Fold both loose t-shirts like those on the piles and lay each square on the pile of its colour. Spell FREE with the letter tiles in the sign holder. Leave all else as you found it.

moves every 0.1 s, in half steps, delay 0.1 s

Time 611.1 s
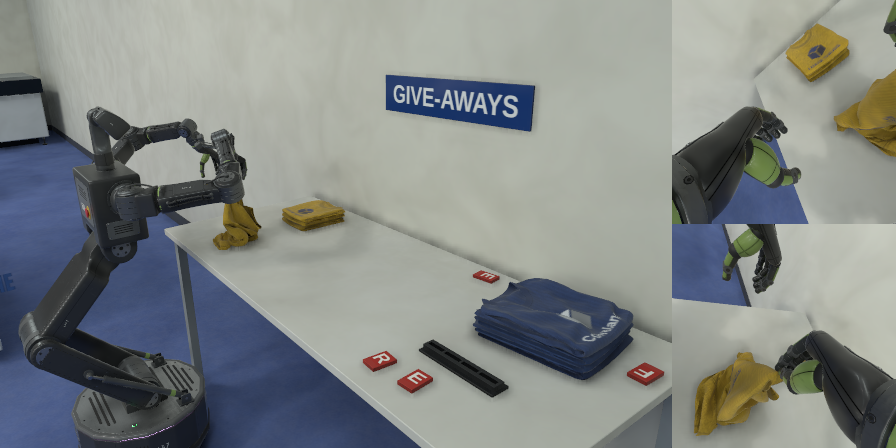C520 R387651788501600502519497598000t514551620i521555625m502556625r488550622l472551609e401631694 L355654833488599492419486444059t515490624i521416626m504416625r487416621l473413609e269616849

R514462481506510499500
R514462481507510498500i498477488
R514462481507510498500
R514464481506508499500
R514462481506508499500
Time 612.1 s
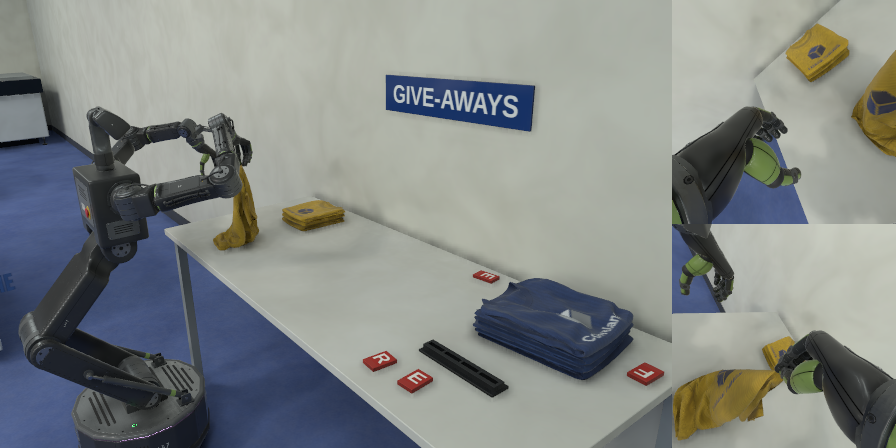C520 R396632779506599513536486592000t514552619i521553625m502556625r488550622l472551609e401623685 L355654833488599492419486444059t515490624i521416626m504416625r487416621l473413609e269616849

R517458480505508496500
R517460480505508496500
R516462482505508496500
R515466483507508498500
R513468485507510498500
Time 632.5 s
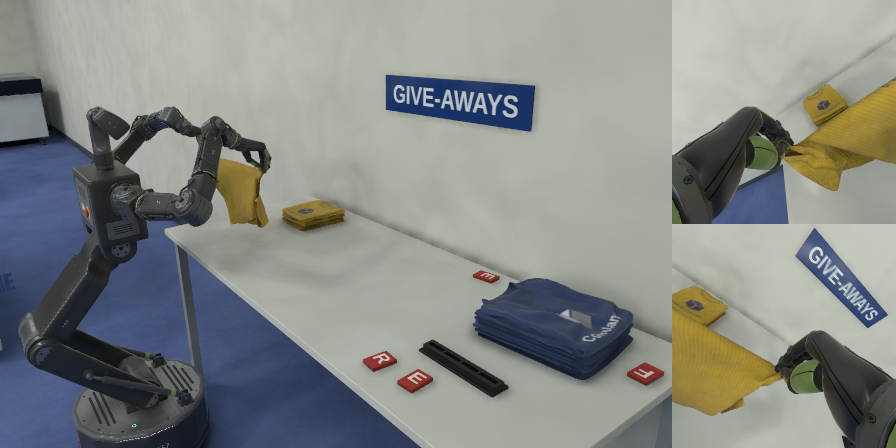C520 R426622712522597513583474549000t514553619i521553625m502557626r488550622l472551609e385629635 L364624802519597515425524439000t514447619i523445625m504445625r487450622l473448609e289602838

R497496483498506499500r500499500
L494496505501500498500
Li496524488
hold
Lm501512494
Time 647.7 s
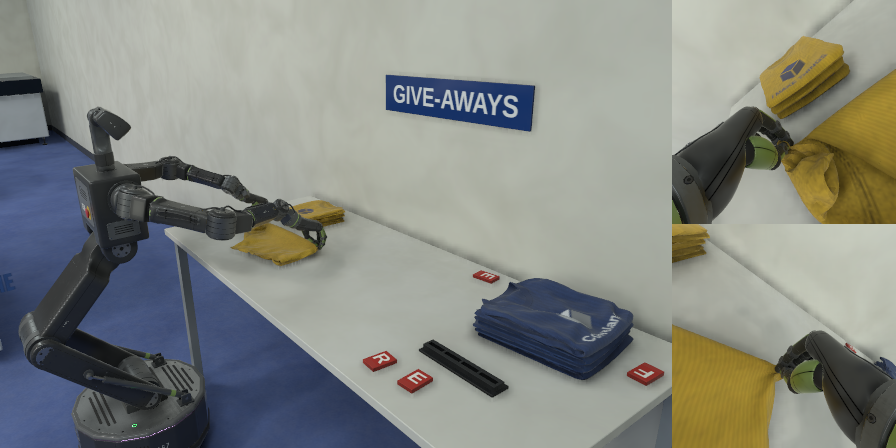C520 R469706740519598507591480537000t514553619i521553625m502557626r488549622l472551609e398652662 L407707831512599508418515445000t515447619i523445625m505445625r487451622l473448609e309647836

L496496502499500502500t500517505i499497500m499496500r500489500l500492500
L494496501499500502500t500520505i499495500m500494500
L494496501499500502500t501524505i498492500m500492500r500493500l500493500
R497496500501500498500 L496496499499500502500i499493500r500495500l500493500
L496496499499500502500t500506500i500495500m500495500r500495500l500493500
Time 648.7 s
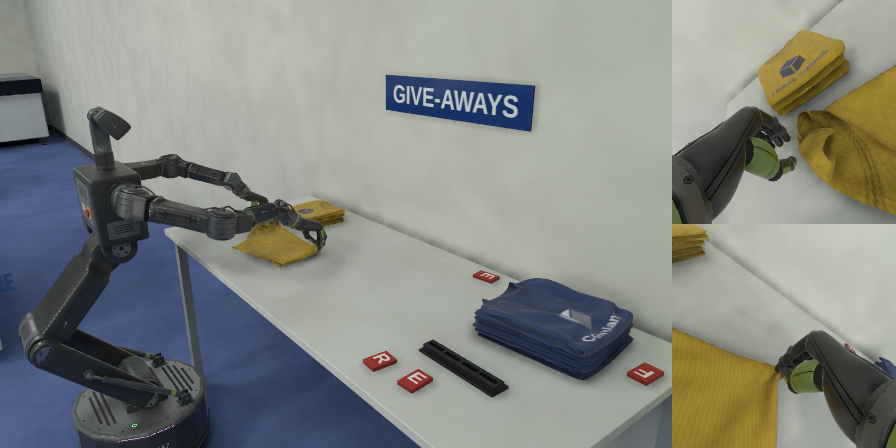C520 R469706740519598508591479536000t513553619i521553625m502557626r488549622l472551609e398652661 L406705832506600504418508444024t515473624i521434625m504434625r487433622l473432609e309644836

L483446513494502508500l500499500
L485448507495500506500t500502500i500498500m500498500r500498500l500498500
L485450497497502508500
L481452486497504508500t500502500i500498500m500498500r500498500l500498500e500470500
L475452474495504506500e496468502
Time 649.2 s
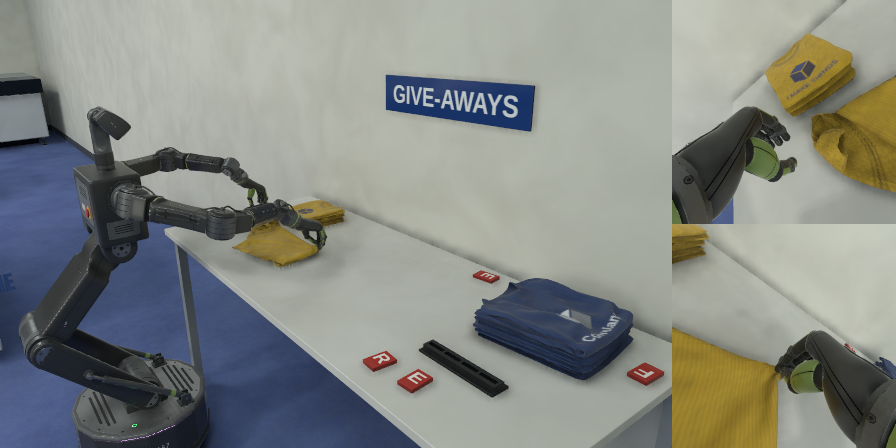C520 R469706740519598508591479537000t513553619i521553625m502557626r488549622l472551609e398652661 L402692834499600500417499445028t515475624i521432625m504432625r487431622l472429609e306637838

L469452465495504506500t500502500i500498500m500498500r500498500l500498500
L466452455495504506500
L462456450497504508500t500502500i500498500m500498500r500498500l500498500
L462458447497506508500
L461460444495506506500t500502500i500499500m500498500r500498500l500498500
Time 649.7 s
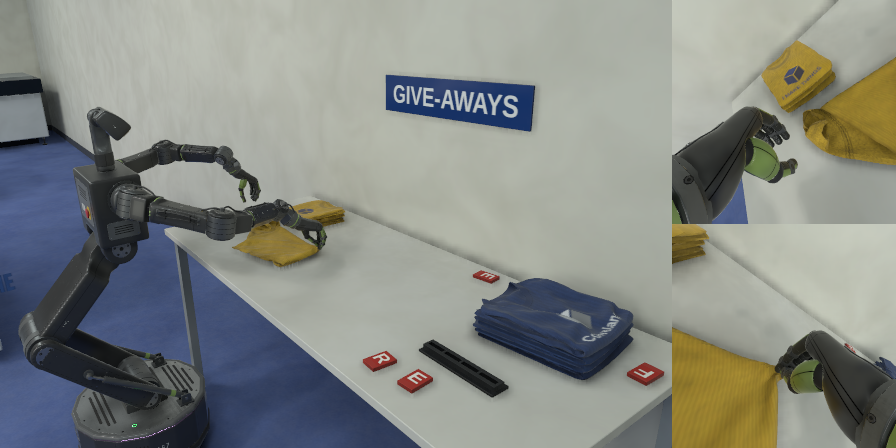C520 R469706740519598508591479536000t513553619i521553625m502557626r488549622l472551609e398652661 L394679823493600496415492448033t515477624i521429625m504429625r487429622l472427609e304629839

L463466443495504506500i500499500m500499500l500499500
L465472442495504506500e502476494
L469476440496504505500
L471480434498504503500
L474484427499504504500
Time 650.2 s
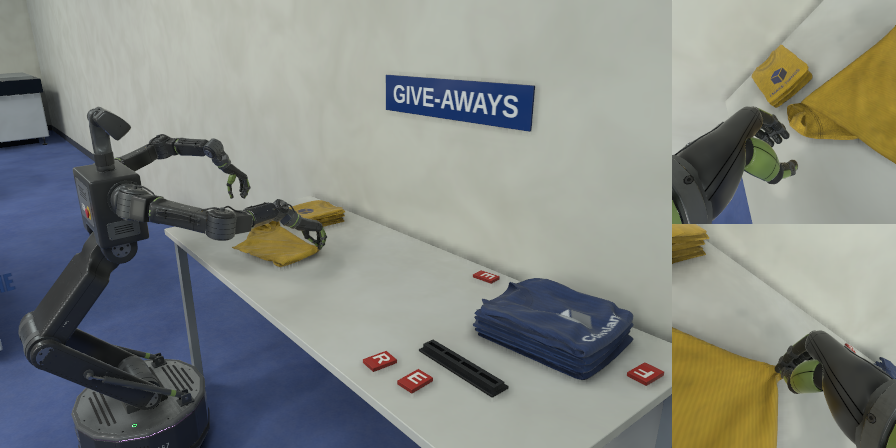C520 R469706740519598508591479537000t513553619i521553625m502557626r488549622l472551609e398652661 L385671808488599493413486452036t515479624i521428625m504428625r487427622l472425609e303623838

L476484421499504504500
L478486422499504502500
L482488427499504502500
L485490439498504503500
L487492453e520488480
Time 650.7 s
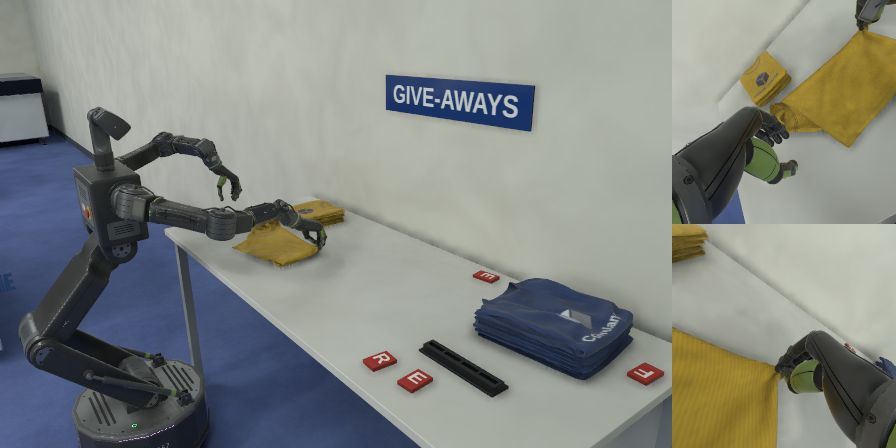C520 R469706740519598508591479536000t513553619i521553625m502557626r488549622l472551609e398652661 L380668787486599493412484455036t515479624i521428625m504428625r487427622l472425609e309620833

L491494476499502502500e507488490
hold
L497498500
hold
L498500499500502500500
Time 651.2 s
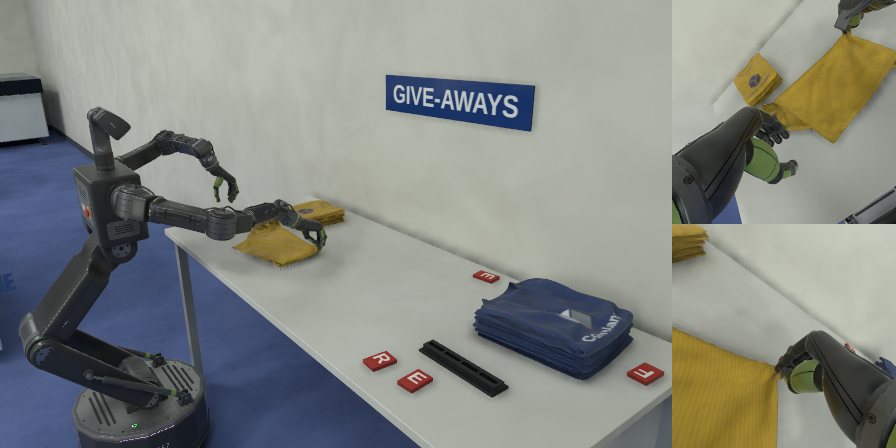C520 R469706740519598508591479537000t513553619i521553625m502557626r488549622l472551609e398652661 L378667781484598493412482457036t515479624i521428625m504428625r487427622l472425609e311618830

L500508497500512497500
L502516494499522494500
L504522491500528493500
L505526489500528493500
L507530488500528493500
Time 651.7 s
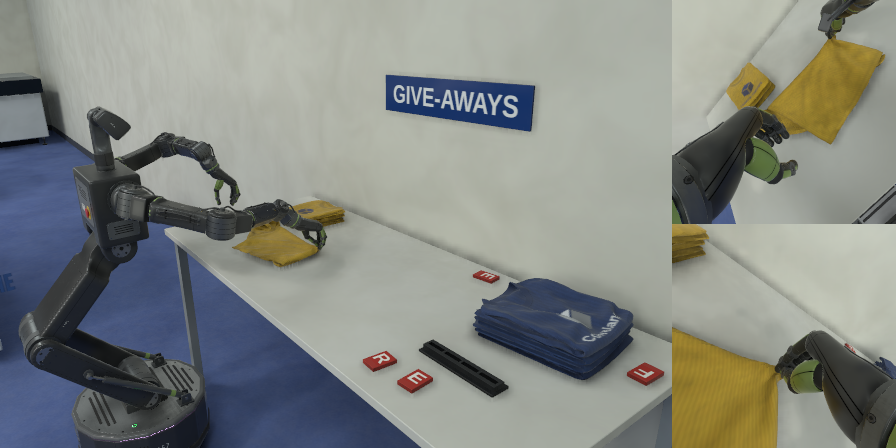C520 R469706740519598508591479536000t513553619i521553625m502557626r488549622l472551609e398652661 L380670779486599495406485470036t515479624i521428625m504428625r487427622l472425609e311621832

L507534488500528493500
L508536486501530496500
L508538486501530496500
L508538486500528493500
L507536488500528493500
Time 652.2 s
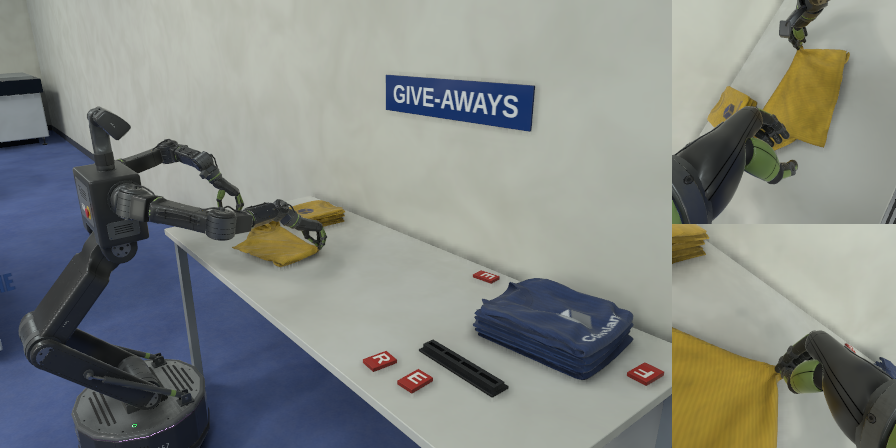C520 R469706740519598508591479536000t513553619i521553625m502557626r488549622l472551609e398652661 L383680776490599499401490496036t515479624i521428625m504428625r487427622l472425609e311629833

L507536488500528493500
L505536489499526494500e503526500
L507536490499522494500e504524498
L508536489498520496500e505524496
L508538489498518496500
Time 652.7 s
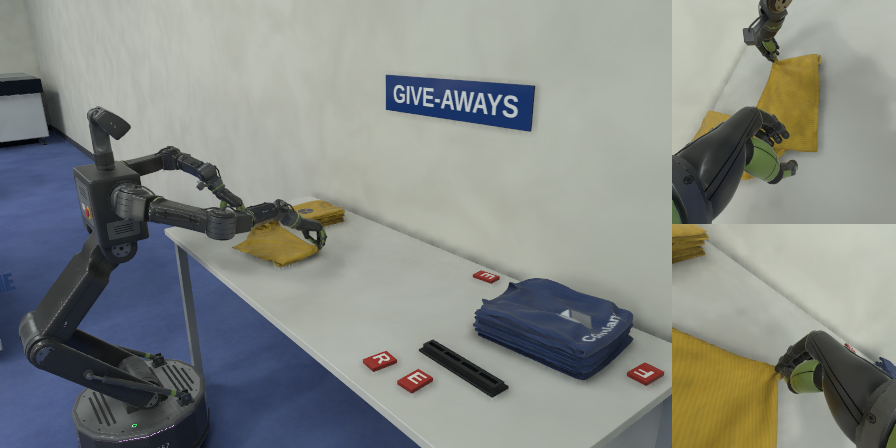C520 R469706740519598508591479536000t513553619i521553625m502557626r488549622l472551609e398652661 L385690773495600501402495521036t515479624i521428625m504428625r487427622l472425609e312636834

L507538490498516496500
L507536490498516496500
L506536492499518494500
L505534494499518494500
L502530497498516496500
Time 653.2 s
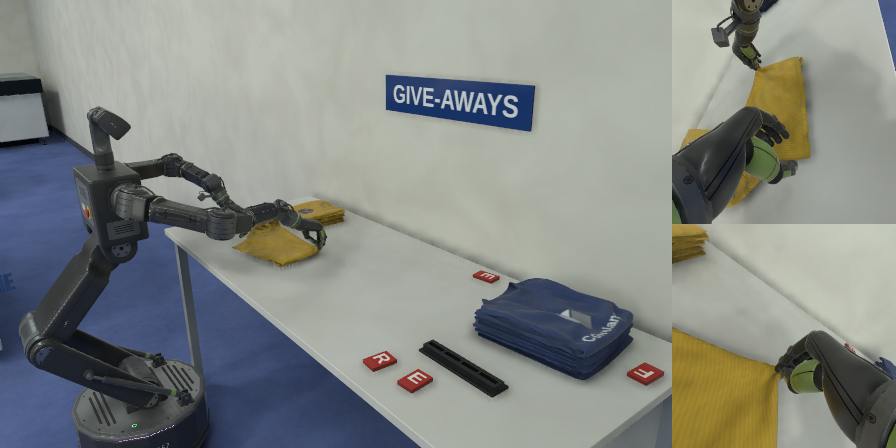C520 R469706740519598508591479536000t513553619i521553625m502557626r488549622l472551609e398652661 L388701770498600501407498537036t515479624i521428625m504428625r487427622l472425609e313644832

L498526499
L497524500
L497520500
L497518500
L497516500
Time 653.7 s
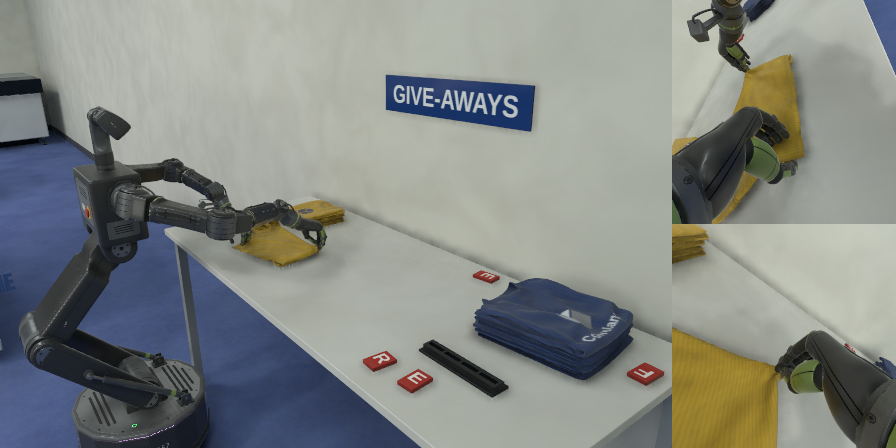C520 R469706740519598508591479536000t513553619i521553625m502557626r488549622l472551609e398652661 L389709769500600500410500543036t515479624i521428625m504428625r487427622l472425609e313649832

L497512500
hold
L497502500
hold
Lm500499501
Lt500499500r500504500l500503500
Lt501493499i500502500m500501500r500506500l500505500
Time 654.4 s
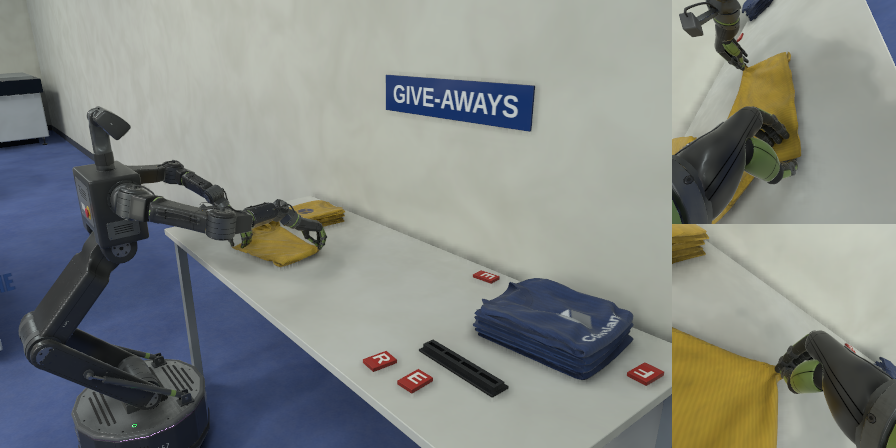C520 R469706740519598508591479536000t513553619i521553625m502557626r488549622l472551609e398652661 L389711769500600500410500543035t515479624i521428625m504428625r487427622l472425609e313650832

L496502502t500498500r500501500l500501500
Lt501493499i500503500m500502500r500503500l500503500
Lt500500501m500503501r500501500l500501500
Lt500492498i500504499m500501500r500503500l500503500
L493502502t501481494i500510498m500505499r500503500l500503500
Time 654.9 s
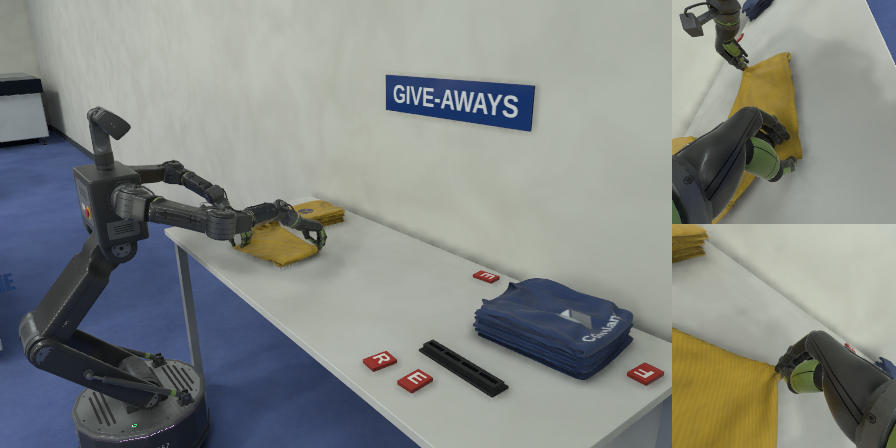C520 R469706740519598508591479536000t513553619i521553625m502557626r488549622l472551609e398652661 L389711769500600500410500543027t516473624i521431625m504431625r487432622l472430609e313650832

Lt502477492i500512497m500506498r500503500l500503500
Lt501488496i500507498m500504499r500503500l500503500
Lt500499500i500502500m500502500r500503500l500503500
Lt500504503r500503500l500503500
Lt500502502m500502501
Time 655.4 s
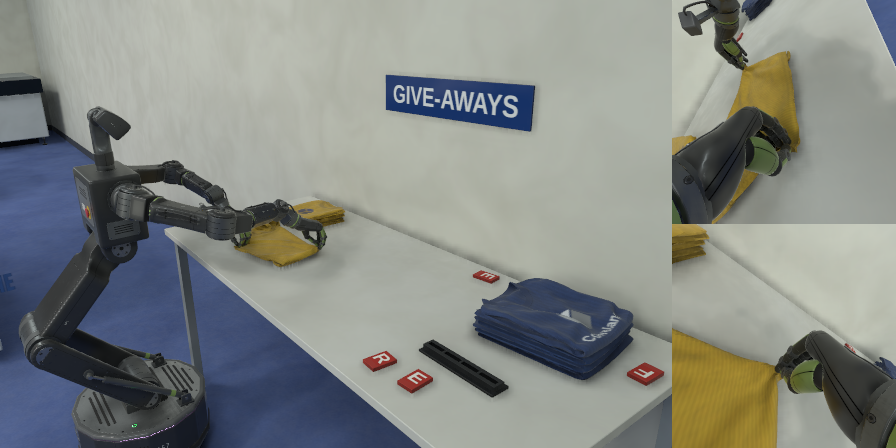C520 R469706740519598508591479537000t513553619i521553625m502557626r488549622l472551609e398652661 L389712770500600500410500543000t516454618i521441623m504436623r487436622l472434609e312650832

Lt501494498i500504499m500504500r500503499l500502500
L494500501t501490496i500506498m500505499r500503499l501503500
Lt501489495i499507498m500505499r500503500
Lt501493497r500503500l500502500
L496498502t502490496i499509497m500504499l500502500
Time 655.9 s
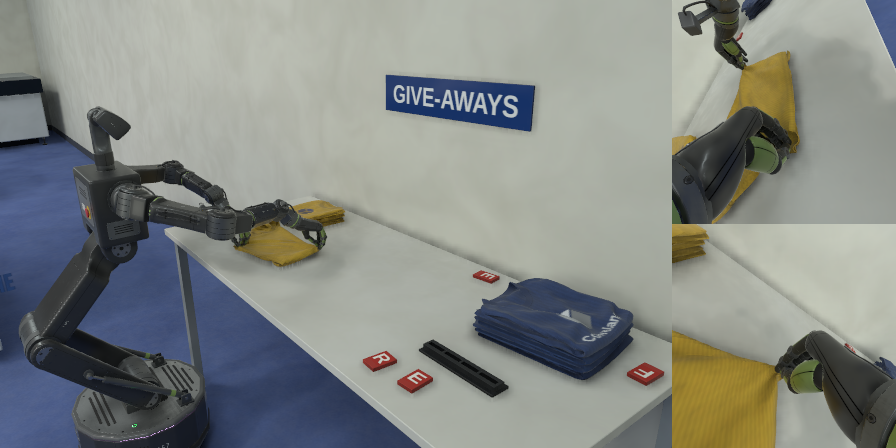C520 R469706740519598508591479536000t513553619i521553625m502557626r488549622l472551609e398652661 L388712770500600500410500543000t516451618i521443623m504441623r487440622l473439609e312650832

Lt502487494i500511496m501504499r500502500
Lr500502500l500502500
Lt503486492i500514495m500504499r500503500l500502500
L496500502t504484491i499515494m500504499
Lt504479488i498518493m500506498l500501500
Lt505476484i498520491m500507497r500502500l500501500
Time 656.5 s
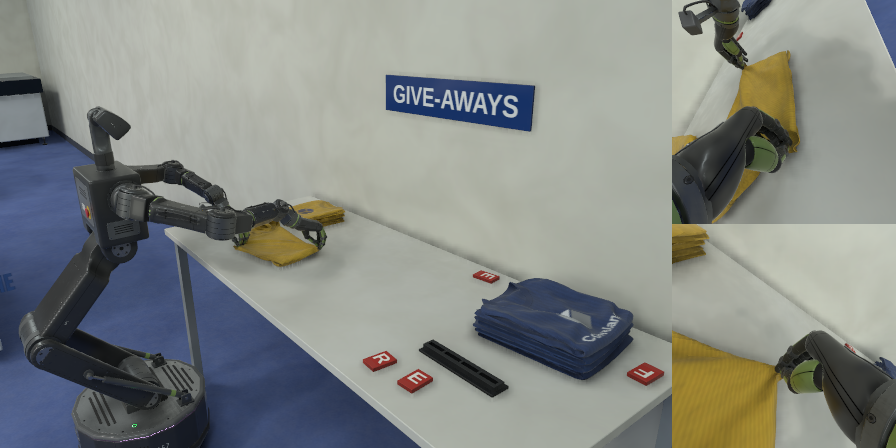C520 R469706740519598508591479537000t513553619i521553625m502557626r488549622l472551609e398652661 L388712770500600500410500543000t515449618i522443624m504445623r487444622l472442609e312650832

Lt506474483i499522490m500508497l500502500
L496500502r500502500
Li499522490r500502500l500502500
Lt506476483i497523489m501506497r500502500l500502500
Lt500510507i499502501m500500503r500506500l500506500
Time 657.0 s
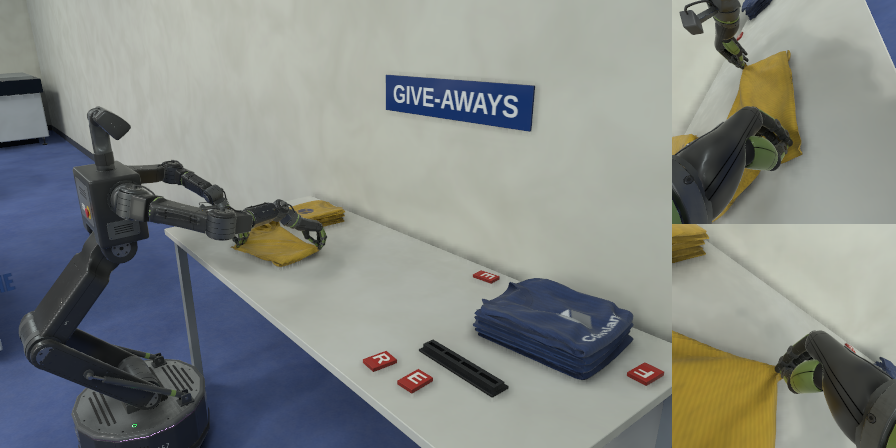C520 R469706740519598508591479536000t513553619i521553625m502557626r488549622l472551609e398652661 L388712770500600500410500543000t515446617i522444624m504448622r487446622l472444609e312650833

Lr500506500
Li499504500m500501502l501504500
Lt500503503i499506500m500504501
Li500507499m500505500
Li500509498
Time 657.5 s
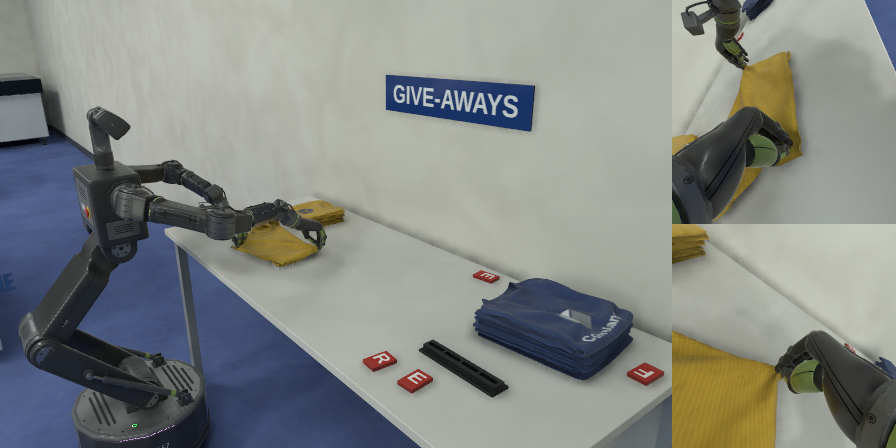C520 R469706740519598508591479536000t513553619i521553625m502557626r488549622l472551609e398652661 L388711770500600500410500543000t515451623i521444627m504450626r487452622l473450610e312650833

Lt502486494i499513495m501505497
Lt504469484i497522490m502509494
Lt507456471i496529485m502513492
Lt507458472
hold
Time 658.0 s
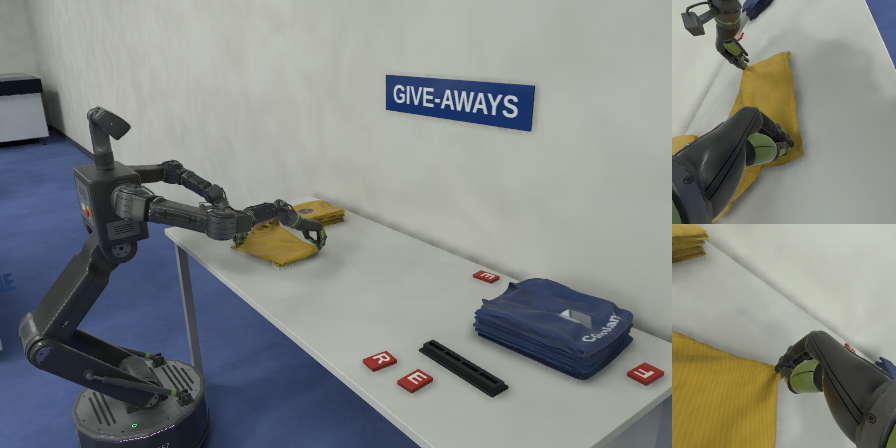C520 R469706740519598508591479537000t513553619i521553625m502557626r488549622l472551609e398652661 L388711770500600500410500543000t515449623i522446627m506451625r487453622l473451610e312650833

Lt508462473
Lt508463474
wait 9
L496494499498502499500e503490500
L498486499500502497500t508465475m502512493e502486501
L501486498500500497500t506476485i497522490m501507495r500498500l499498500e499496502
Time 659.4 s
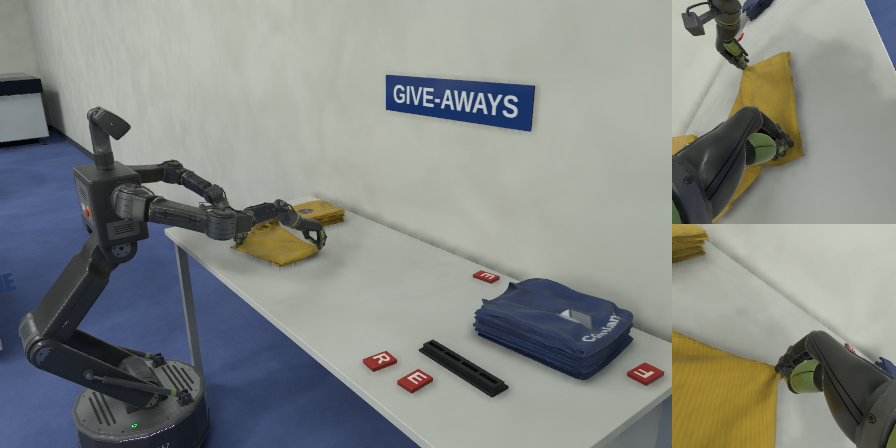C520 R469706740519598508591479536000t513553619i521553625m502557626r488549622l472551609e398652661 L388711770500600499410500544000t514444621i522446627m503453625r487453622l473451610e311649833

Lt503496496i498511495m501501498r500496500l499495500e501502498
L501496498t502518503i500496499m500489501r500486501l499489500
L501496498t502515503i499501499m501495501r500495500l500495500
L501496498500500497500t500522504i499494499m500489501r501492499l501493500
L501498498t500513502i499498499r501497499
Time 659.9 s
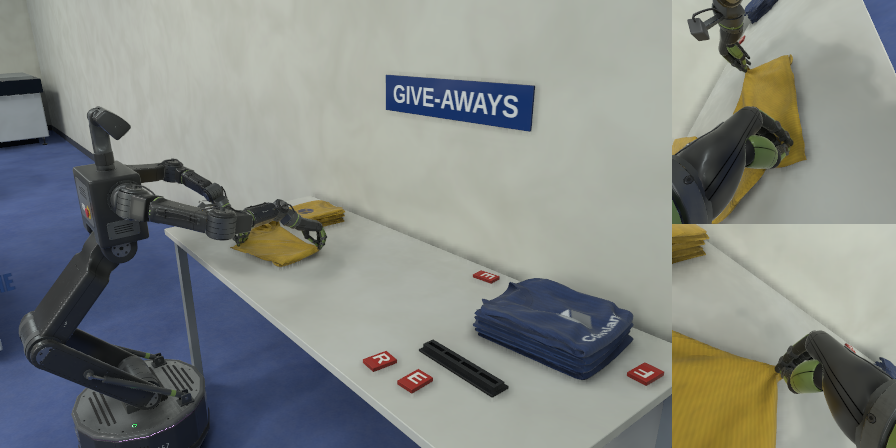C520 R469706740519598508591479537000t513553619i521553625m502557626r488549622l472551609e398652661 L389709770501600499410501544000t515453622i522443626m503448625r487443623l472442610e312649833

L500498497t500511501i500492500m501490500r500492500l500491500
L501498498t500505500i500496500m501495500r500496500l500495500
L501496498t500507500i500493500m500493500r500493500l500493500
L501496498498500499500r500496500
Lt500506500i500494500m500494500r500494500l500494500
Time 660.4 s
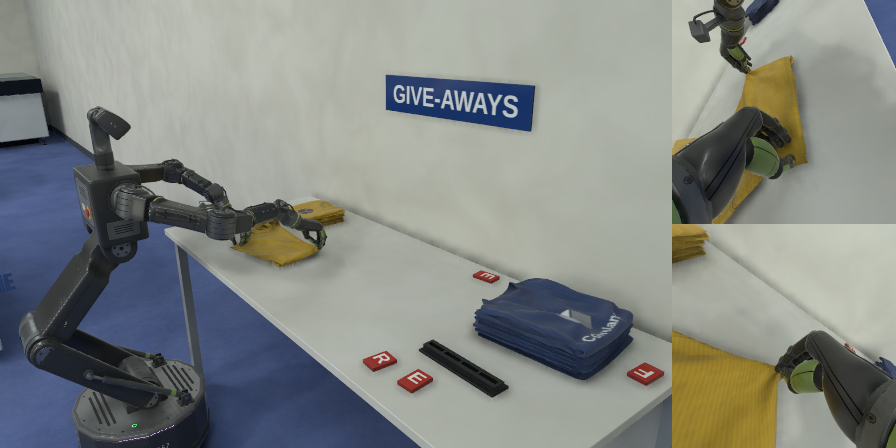C520 R469706740519598508591479536000t513553619i521553625m502557626r488549622l472551609e398652661 L390709769502600499410503544020t515471624i521436625m504436625r488435622l473433610e312649832

L500500500
L500504500
L498508499
L497510500
L497510500
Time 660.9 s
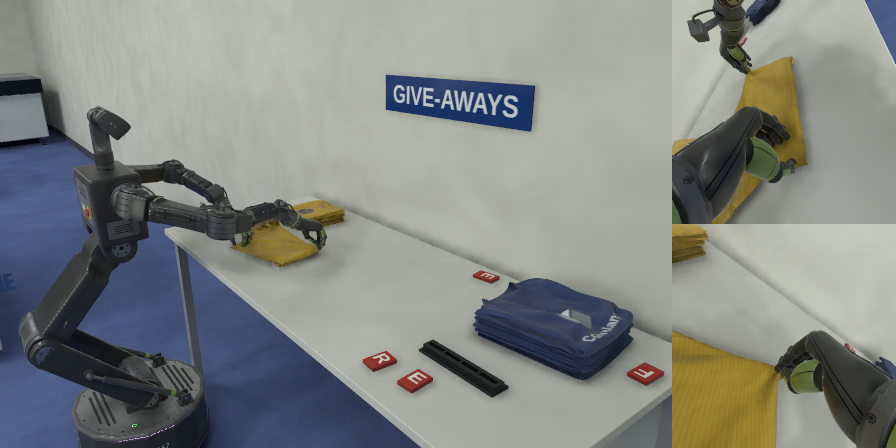C520 R469706740519598508591479536000t513553619i521553625m502557626r488549622l472551609e398652661 L390710769503600498410503544031t515476624i521430625m504430625r488429622l473427610e313650832

hold
hold
hold
Lt501495499i500502499r500506500l500506500
Lt501488498i499505499m500502500
Lt502482495i499508498m500504499
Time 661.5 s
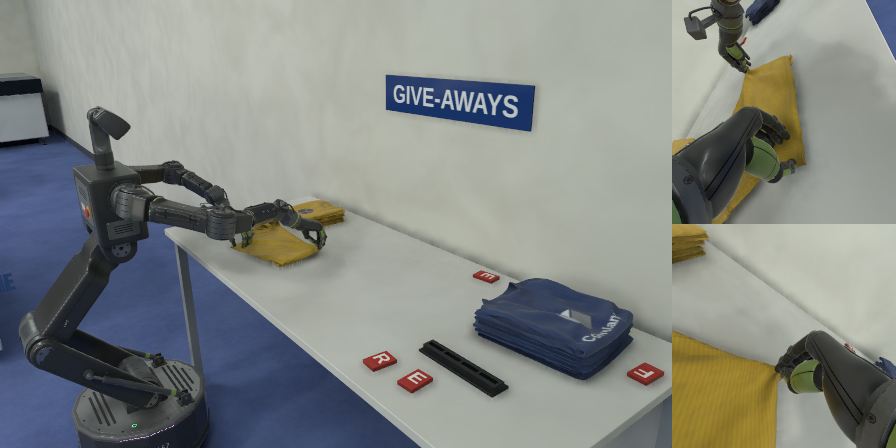C520 R469706740519598508591479537000t513553619i521553625m502557626r488549622l472551609e398652661 L390711769503600498410503544030t515476624i521431625m504430625r488431622l472429610e313651832

Lt501484495i500508498m500504499
Lt501487496i500508498m500505499r500502500l500502500
Lt501491497i500506499m500505499
Lt501490497i500507499m500506499r500502500l500502500
Lt502487495i500509498m500506499r500503500l500502500
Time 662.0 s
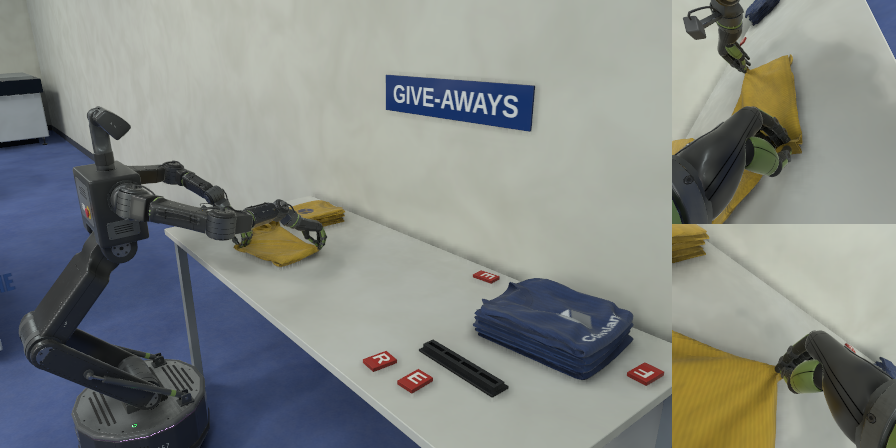C520 R469706740519598508591479537000t513553619i521553625m502557626r488549622l472551609e398652661 L390712769503600498410503544003t516456619i521440623m504436624r488436622l472434610e313651832

Lt502483492i499512496m500507499r500503500l500503500
Lt502484492i499513495r500504500l500504500
Lt502482491i499515495m500507498r500504500l500504500
hold
Lt503477487i499519493m501508497
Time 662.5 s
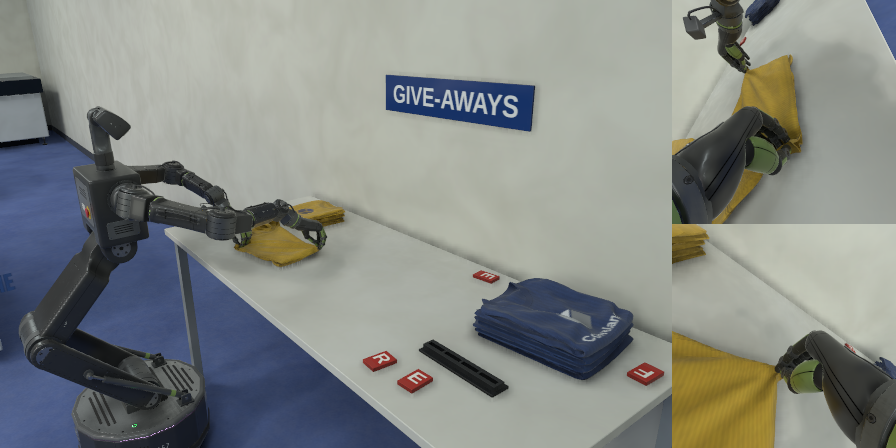C520 R469706740519598508591479536000t513553619i521553625m502557626r488549622l472551609e398652661 L390712769503600498410503544000t516454620i521440624m504440624r488441622l472439610e312651832

Lt504473483i499521491m501509496r500503500l500502500
Lt505471482i500522490m501510496
Lt506470481i502523490
Li503524490
Lt507470481m500510496r500502499l500501500
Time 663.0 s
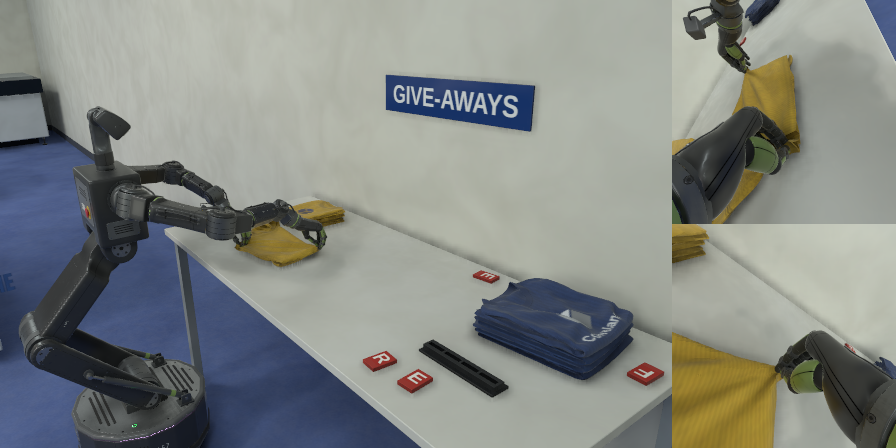C520 R469706740519598508591479536000t513553619i521553625m502557626r488549622l472551609e398652661 L390712769503600498410503544000t514453620i516439625m504442624r488444622l472442610e312651832

Lt506470481i501526489m500511496
Lt504470480r500502500l500502500
Lt504470480m501511495r500502500
Lr500502500
Ll501501500
Lt505469480i496525488
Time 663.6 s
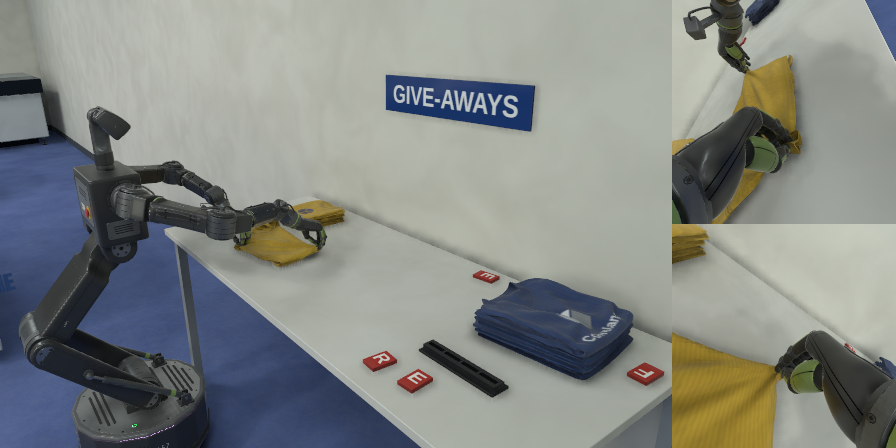C520 R469706740519598508591479537000t513553619i521553625m502557626r488549622l472551609e398652661 L390712769503600498410503544000t516452620i523441625m503443624r488446622l472444610e312651832

hold
hold
R500510500497500508500 L497498500m501512495r500502500l500501500
R500520500495500514500t507527482 L497494500i496526488
R499514502496500509500t506518489i498484492m503488494r500502500l500502500 L497492500
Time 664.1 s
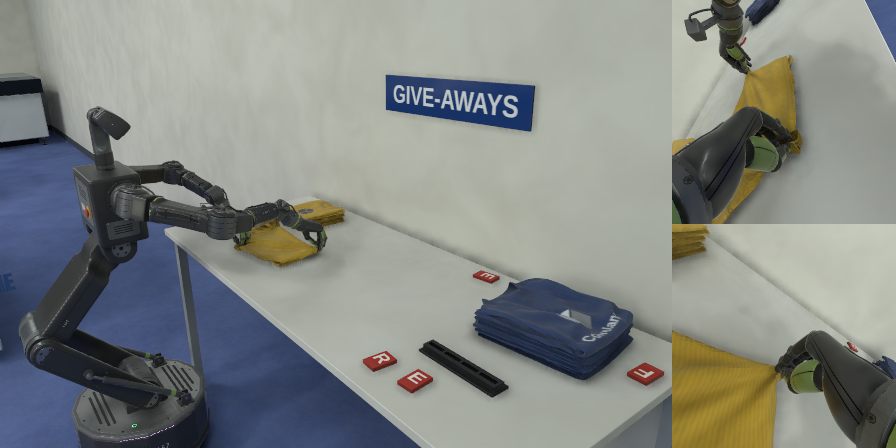C520 R469708740515599506592483537000t513553619i521553625m502557626r488549622l472551609e398652662 L390711769503600498410503544000t516451620i523441625m503443624r487447622l473445610e312651832

R499502502498500503500t503498500i499497498m502496497r500508500l499505500 L497492500t506469479
R497496500499500502500t501483505i498507501m502502499r500510500l501507500 L497490500i498527487
R496494499499500502500t500478506i498510502m502503499r500508500l500508500 Ll500501500
R497496498499500502500t501473507i500510502m502505499r500507500l500507500 L499492502
R498496499500500503500i499508501m501505499r500506500l500508500
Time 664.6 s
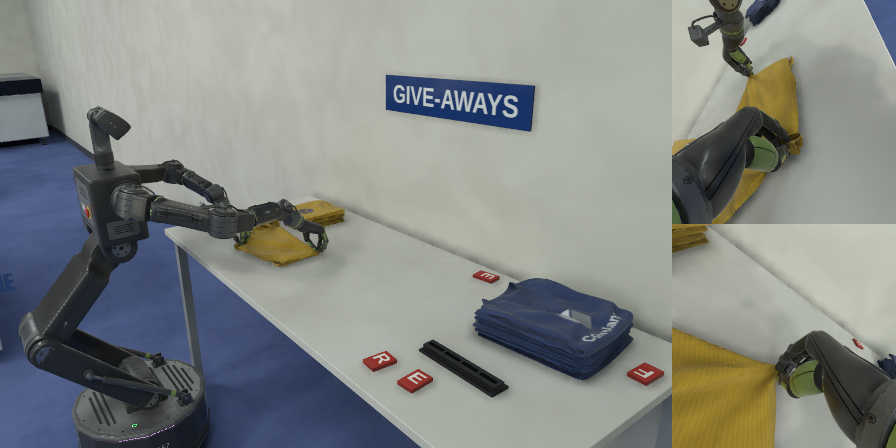C520 R469709740512599504592488537005t514538623i522557625m504560625r488559622l472559609e399652664 L390710769503600498410503544000t515451620i521440626m502444624r487448622l473446610e312650832

R498496499500500503500t500494500i499506500m500504500r500505500l500506500 L497492500
R497492498499500502500t500499499i499505500m499503500r500504500l500505500
R499476492496494505500l500503500 L497492500
R501456486495486506500t500499500i500503500m500503500r500503500l500503500
R501444481497484508500 L497494500
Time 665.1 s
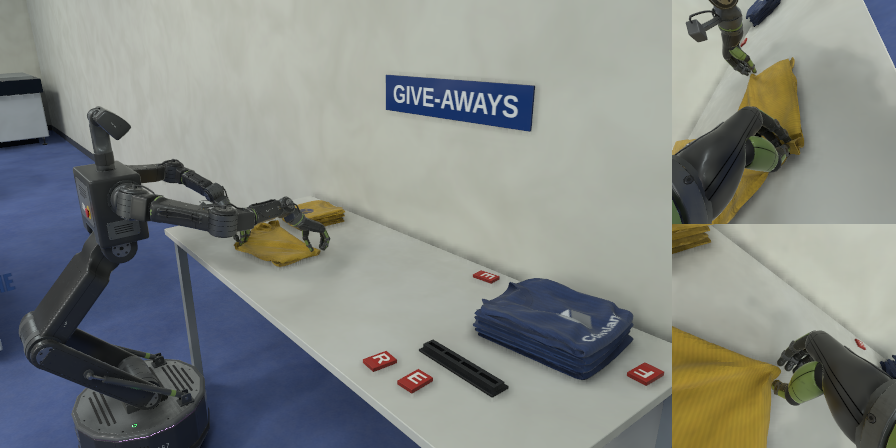C520 R469706738508600503591492540023t515528624i521566625m504565625r488566622l472568609e399651664 L390709769503600498410503544000t515451620i521440626m502444624r487448622l473447610e312649832

R498442479497482508500t500498500r500502500l500502500
R488450479495478506500i500501500 L497496500
R478464479496474505500i500501500m500501500r500501500l500501500
R468472476496472505500
R461474472495472504500t500499500i500501500m500501500r500501500l500501500
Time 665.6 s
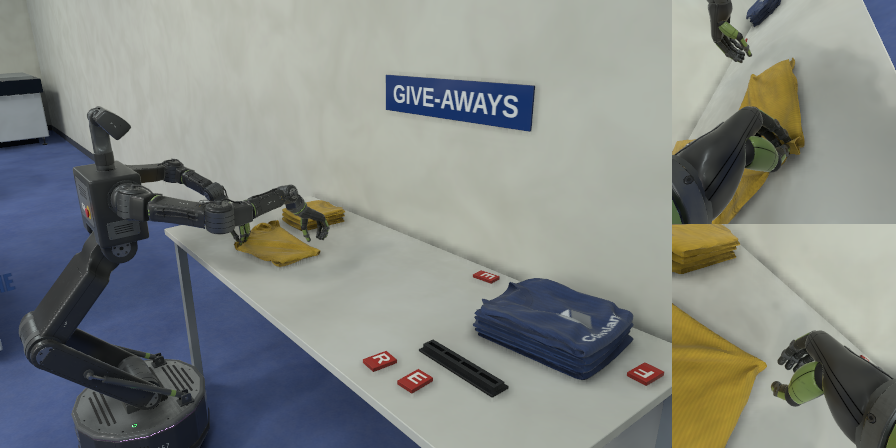C520 R466694732501600501582499558027t515526624i521568625m504568625r488569622l472570609e398645659 L390708769503600498410503544000t515451620i521440626m502444624r487448622l473447610e312649832

R456478468495470504500
R454482468496470505500i500501500m500501500r500501500l500501500
R454486471496472505500
R457492474495472504500
R462498477496470502500
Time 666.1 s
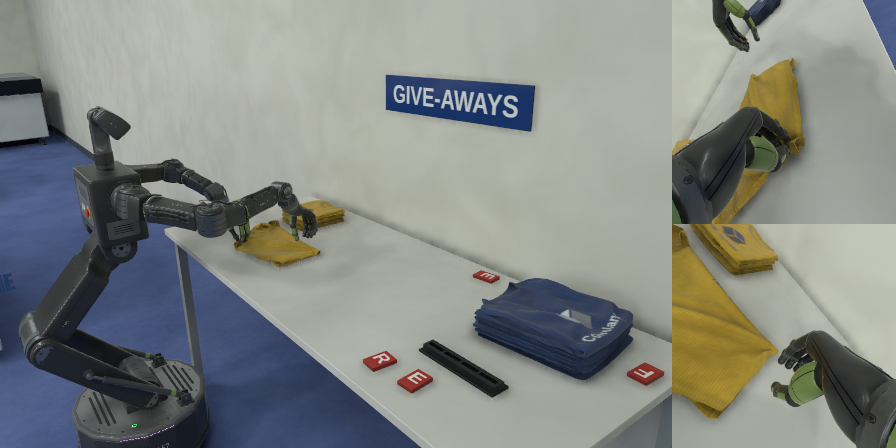C520 R455690724498600497563504578029t515525624i521569625m504569625r488570622l472571609e394644649 L390708769503600498410503544000t515451620i521440626m502444624r487448622l473447610e312649832

R464502481498470503500e490496480
R464504481499472502500e490494480
R464506481497472500500
R467510484497472500500
R469510487497472500500
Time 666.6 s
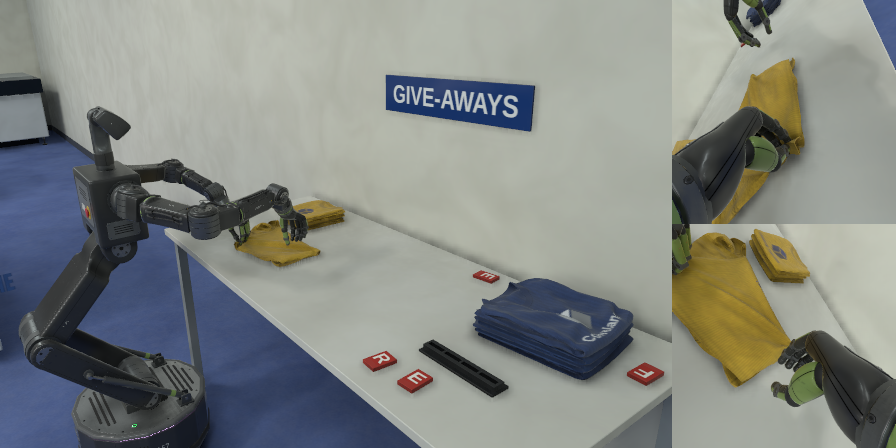C520 R446691718498600493539507592029t515525624i521569625m504569625r488570622l472571609e391643642 L390708769503600498410503544000t515451620i521440626m502444624r487448622l473447610e312649832

R474506491497472500500
R479504492499472502500
R488502496499482502500
hold
R497496500
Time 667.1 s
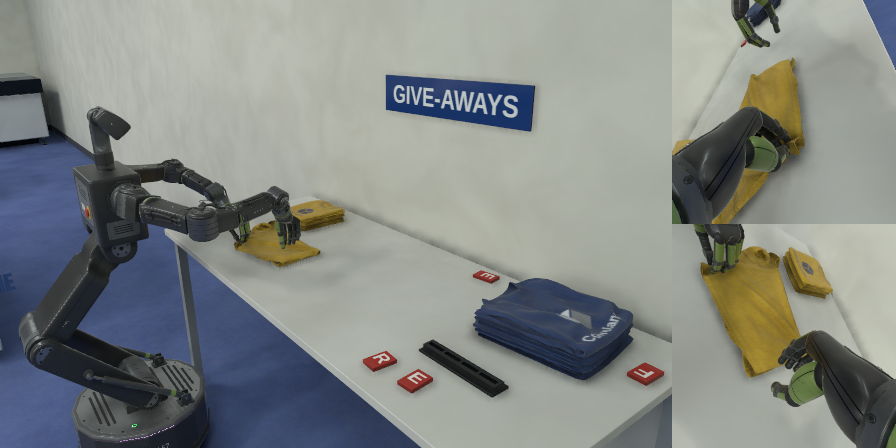C520 R441693716499600492519508598029t515525624i521569625m504569625r488570622l472571609e390644640 L390708769503600498410503544000t515451620i521440626m502444624r487448622l473447610e312649832

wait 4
R496496502
hold
hold
hold
R496502505504490501500t500499500i500501500m500501500r500501500l500501500
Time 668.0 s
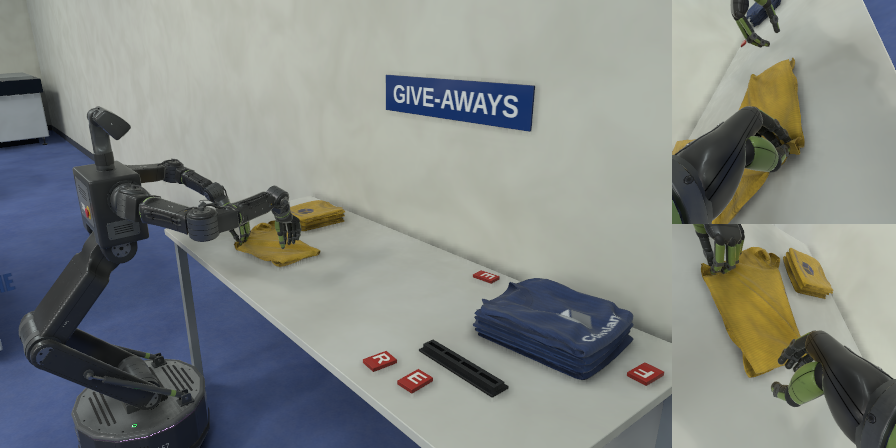C520 R441693716498600492519509598029t515525624i521569625m504569625r488570622l472571609e390644640 L390708769503600498410503544000t515451620i521440626m502444624r487448622l473447610e312649832

R497508508510478500500t500498500l500502500
R497512510513472499500
R496514512513472499500i500501500m500501500r500501500
R497516515512472501500
R495518516512472501500t500499500i500501500m500501500r500501500l500501500
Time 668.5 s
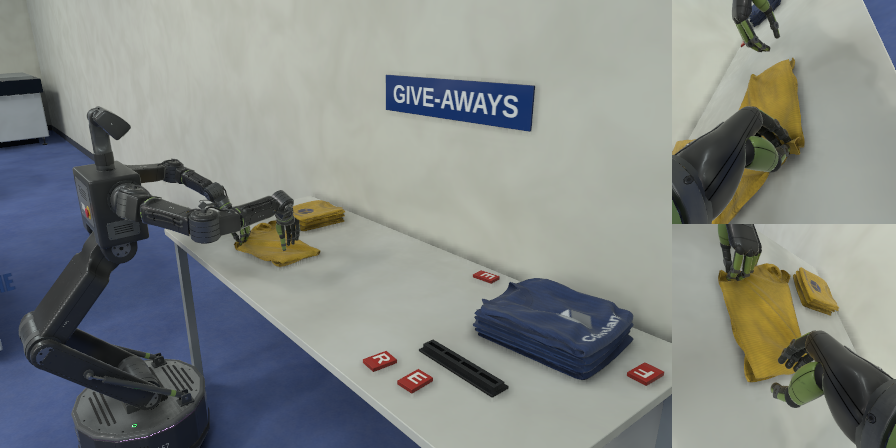C520 R441696719499600500501500600032t515523624i521570625m504570625r488571622l472573609e391646642 L390708769503600498410503544000t515451620i521440626m502444624r487448622l473447610e312649832

R495518514512472501500i500501500m500501500
R495518511511472498500t500498500i500501500m500501500r500501500l500502500
R497518508511474498500m500501500
R498518506512476501500
R498522503507484500500
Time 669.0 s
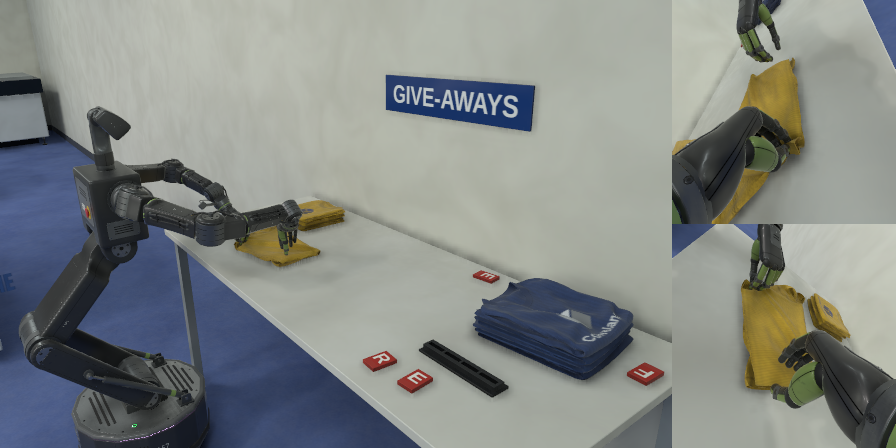C520 R440701722497599511475489596035t514522624i521572625m504572625r488572622l472575609e393651648 L390708769503600498410503544000t515451620i521440626m502444624r487448622l473447610e312649832

R497522500
R497522500
R497522500e504504508
R497520500
R497514500
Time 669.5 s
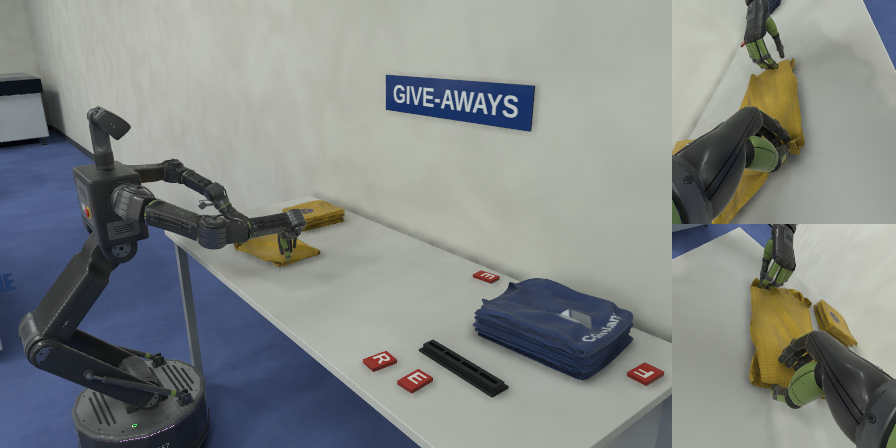C520 R440708723496599514468486594036t514521624i521572625m504572625r488572622l472575609e394654651 L390708769503600498410503544000t515451620i521440626m502444624r487448622l473447610e312649832

R497508500
hold
hold
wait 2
R498498503t501503500i500499500r500495500l500494500
R496498505t501511498i500495499m500497499
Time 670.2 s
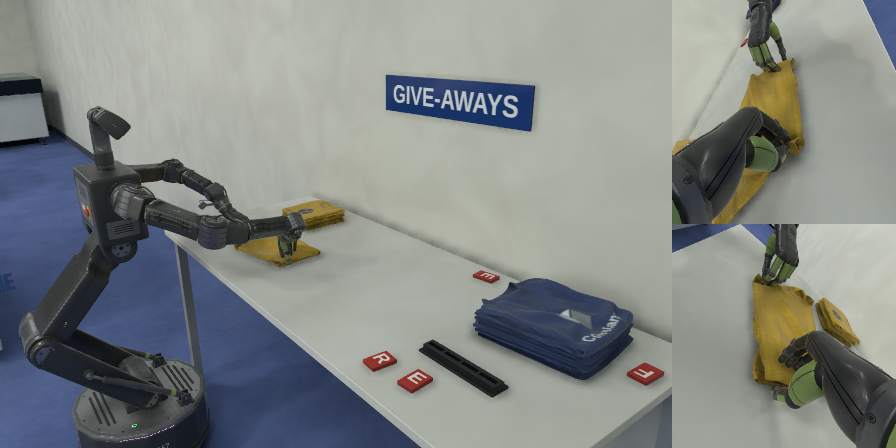C520 R440711723496599514468486594036t514521624i521572625m504572625r488572622l472575609e394655651 L390708769503600498410503544000t515451620i521440626m502444624r487448622l473447610e312649832

R496498505t501505500i500497500m500499500
R495498504502500501500t501515496i499492498m500495499r500497500l500498500
R495498504t500499501i500498501m500496501r500499500
R496498505t499498502i500498501r500498500l500498500
R496498505t499494502i500501501r500497500l501497500
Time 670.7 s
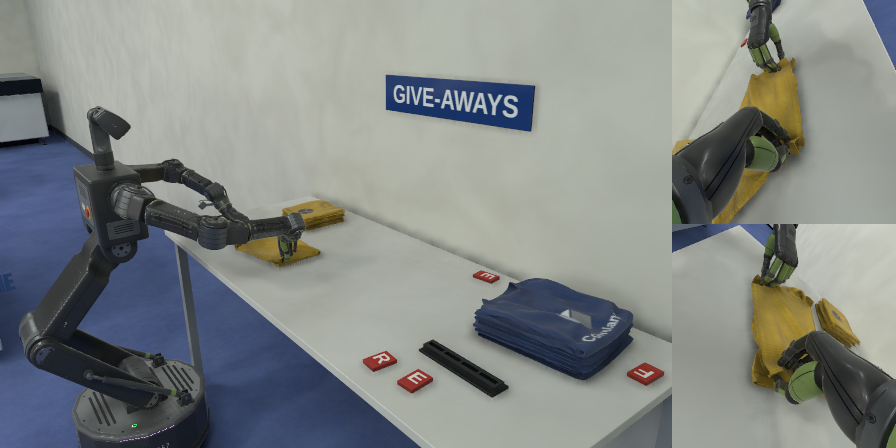C520 R440711724495599514468485594020t515532623i521566625m504567625r488566622l472569609e394655652 L390708769503600498410503544000t515451620i521440626m502444624r487448622l473447610e312649832

R496498505t502517495i500491497m500495498r500495500l501495500
Rt504534485i499482493m500490496r500495500l500495500
R496500502t505538480i499479492m500489495
R497500500498500499500t504527484m500491497l500498500
R497498500497500498500i499481493r500498500l500498500
